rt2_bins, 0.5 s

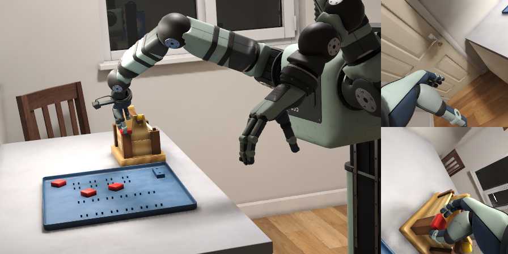R 391 -618 123, -17 -3 -99, -15 -99 5, 42, tips 13 12 105, 20 67 106, 5 66 105, -8 34 55. L 437 352 266, 0 0 -100, -100 0 0, 81, tips 13 10 103, 18 -89 104, 3 -89 105, -11 -90 102. Base. Camera 974 1257 554, -39 -90 -22, -91 41 -7

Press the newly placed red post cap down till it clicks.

0 126 121 143 128 128 128 121 128 128 128 128 128 128 128 128 128 128 128 128 128 128 128 128 128 128 0 128 128 128 128 128 128 128 128 128 128 128 128 128 128 128
